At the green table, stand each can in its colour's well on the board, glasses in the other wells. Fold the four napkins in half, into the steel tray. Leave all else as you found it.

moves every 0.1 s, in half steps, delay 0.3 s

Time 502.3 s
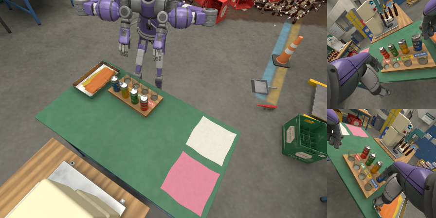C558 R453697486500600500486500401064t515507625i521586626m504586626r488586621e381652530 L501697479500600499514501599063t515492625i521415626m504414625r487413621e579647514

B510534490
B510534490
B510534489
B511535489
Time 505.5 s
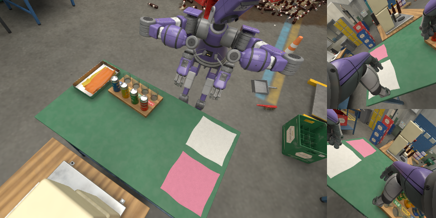C558 R542697425500600500460500408064t515507625i521586626m503586626r488586621e485652487 L587697406500600499540501592063t515492625i521415626m504414625r487413621e671647418

B511535490
B510534490
B510533490
B510532490
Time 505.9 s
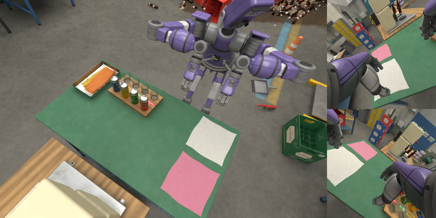C558 R552697416500600500457500410064t515507625i521586626m503586626r488586621e497652480 L596697395500600499543501590063t515492625i521415626m504414625r487413621e680647405

B509530491
B509529492
B508529492
B508528491
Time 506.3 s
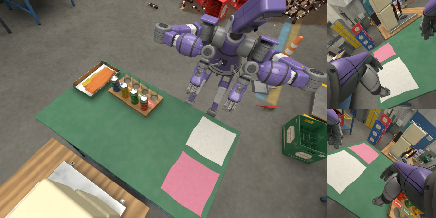C558 R560697408499600500454500411064t515507625i521586626m503586626r488586621e507652473 L604697386500600499546501589063t515492625i521415626m504414625r487413621e688647392

B508527492
B508525493
B507524493
B507523493
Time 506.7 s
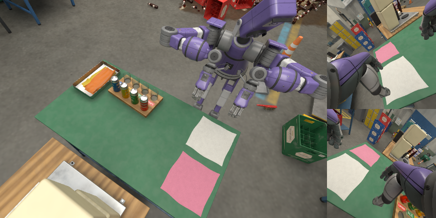C558 R567697401499600500452500412064t515507625i521586626m504586626r488586621e516652467 L610697378500600499548501588063t515492625i521415626m504414625r487413621e695647382

B506522493
B506520494
B506519495
B505517495
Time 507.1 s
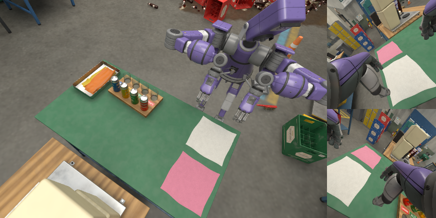C558 R573697395500600500450500413064t515507625i521586626m503586626r488586621e523652462 L615697371500600499550501587063t515492625i521415626m504414625r487413621e700647373

B504516495
B504515495
B504513496
B504511497
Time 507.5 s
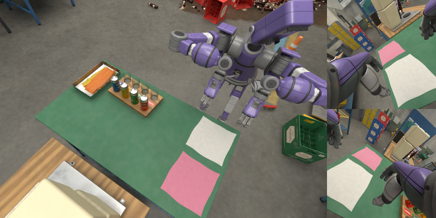C558 R577697390500600500449500414064t515507625i521586626m503586626r488586621e529652458 L619697365500600499551501586063t515492625i521415626m504414625r487413621e704647365

B503510497
B503509497
B502507498
B501505499
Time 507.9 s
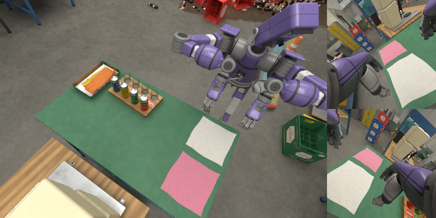C558 R580697386500600500448500415064t515507625i521586626m504586626r488586621e533652455 L622697361500600499552501585063t515492625i521415626m504414625r487413621e707647360

B501504499
hold
hold
hold
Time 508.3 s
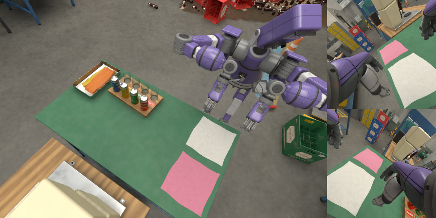C558 R581697385499600500447500415064t515507625i521586626m503586626r488586621e535652453 L623697359500600499553501585063t515492625i521415626m504414625r487413621e709647357

hold
R497514497 L497514497
R496532493 L496532493
R493552487 L493552487
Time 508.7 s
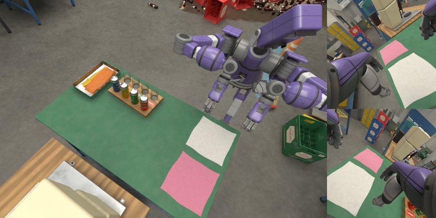C558 R581697384500600500447500415064t515507625i521586626m504586626r488586621e535652453 L623697359500600499553501585063t515492625i521415626m504414625r487413621e709647357

R493564484 L491564483
R491572483 L490572482
R490570484 L489570483500502500500e489530492
R490570484 L489570483e487526493
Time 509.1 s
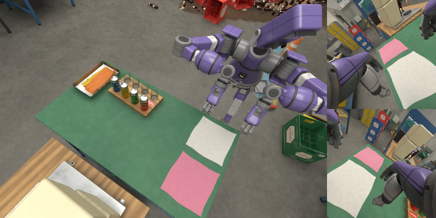C558 R580705383500600500447500415064t515507625i521586626m504586626r488586621e535656452 L622705357500600499553501585063t515492625i521415626m504414625r487413621e708650356

R491572486500502500500 L490570484
R491572486 L491570483
R490572484 L491572483
R491568483497500500500 L489570483
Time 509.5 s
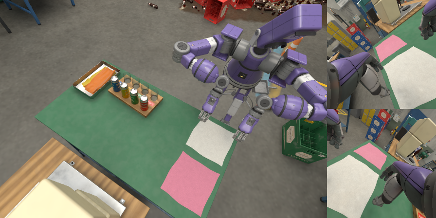C558 R578720379500600500447500415064t515507625i521586626m503586626r488586621e535665450 L619720353500600499554500584063t515492625i521415626m504414625r487413621e705657354

R493570484 L490570484e482534496
R493570487 L491570486499502501500e486532497
R494570492 L494570489e487536499
R497560494 L497560494e489532500
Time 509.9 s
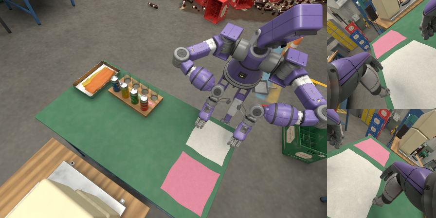C558 R576736376500600500446499416064t515507625i521586626m503586626r488586621e536673449 L617736349500600500554500584063t515492625i521415626m504414625r487413621e702666352

R499546499 L499544499
R499526499 L500526500
R500516500 L500516500
L500506500
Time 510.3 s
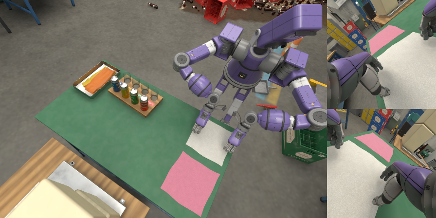C558 R575750374499600499446499416064t515507625i521586626m503586626r488586621e537681447 L616750348500600499554501584063t515492625i521415626m504414625r487413621e699673352

hold
R499500501
L500500500
hold
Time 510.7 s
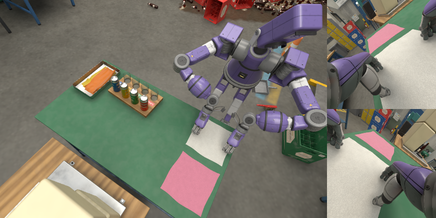C558 R575753374499600499446499416064t515507625i521586626m503586626r488586621e538683447 L616753347500600499554501584063t515492625i521415626m504414625r487413621e698676352

hold
R500502500 L500502500
R500504500 L500504500
R500506500 L500506500
R500506500 L500506500
Rt500504500m501499500r500496500 L500508500
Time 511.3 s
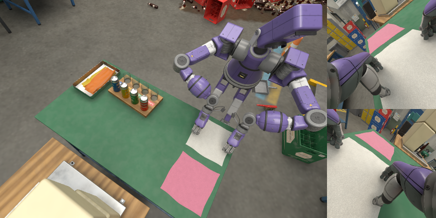C558 R575753374499600499446499416064t515507625i521586626m503586626r488586621e538683447 L616753347500600499554501584063t515492625i521415626m504414625r487413621e698676352

Rt501509500i500497500m501497500r500495500
Rt501515499i500493499m501495499 Lt501500500
Rt501514499m500495499
Rt501512499m500495499r500497500 L500506500
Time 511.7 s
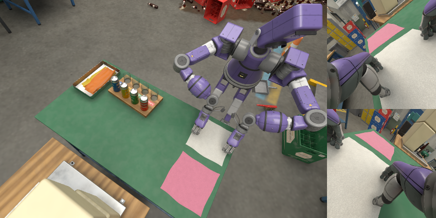C558 R575753374500600499446499416064t515507625i521586626m504586626r488586621e538684447 L616754348500600499554501584063t514493624i521415626m504414625r487413621e698676352

R497506497i500498500m500496500r500495500 Lt502500500m501499500
Rt501507499r500494500 Li499499499
Rt501506500
Rt501505500m500498500r500497500 Lm500500501
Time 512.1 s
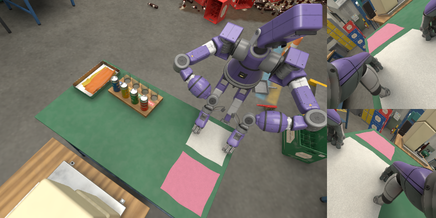C558 R576754374500600500446500416053t515512624i521579625m504581625r488581621e538684447 L616754348500600499554501584063t514492624i521414626m504414625r487413621e698676352

Ri500509500m500508501r500509501
Rr500509501 Li500500501
Ri500509500r500509501 Lm500499501
Ri500505500m500508500r500507499 Lt503499500
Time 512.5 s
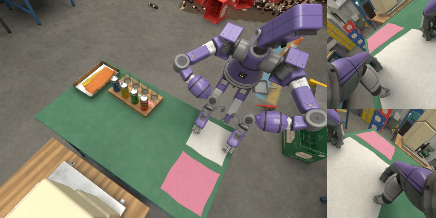C558 R576754374500600500446500416051t515513624i521578625m504578625r488575621e538684447 L616754348500600499554501584064t514493624i520413625m504414625r487413621e698676352

Rr500506499
Lt503499501
Lm500499500
L500506500
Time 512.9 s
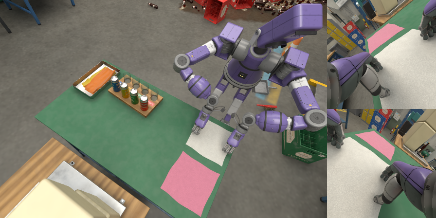C558 R576754374500600499446499416060t515513624i521588625m504586625r488587622e538684447 L616754348500600499554501584064t515493624i520413626m504414626r487413621e698676352

hold
Lt501497500m500501500r500504500
Lt501491500i500503500m500503500r500505500
Lt501485499i500507500m500505499
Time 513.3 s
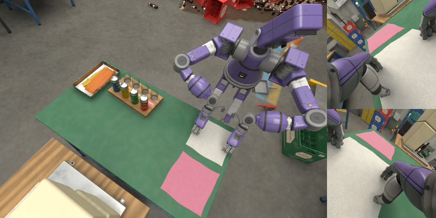C558 R576754374500600500446500416061t515513624i521589625m504588625r488590621e538684447 L616754348500600499555501584064t515492625i520413626m504414626r487413621e698676352

Lt501484499i500507500
R497506497500502500500 Lt501487499m500505500r500502500
L500506497501500499500t501491499i500503499m500504500r500505500
Lm500504500r500507500
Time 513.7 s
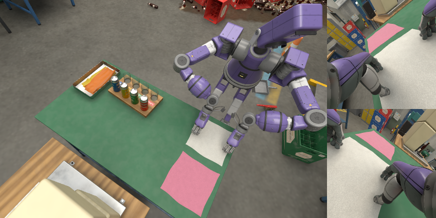C558 R576754374500600500446500416061t515513624i521589625m504589625r488590621e538684447 L616754348500600499555501584058t514490625i520418626m504417625r487418621e698676352

R499506499500500500500 L500506497t501498500i500503500m500504500r500506500
Lr500505500
R499504499 Lt500501500
Lm500502500
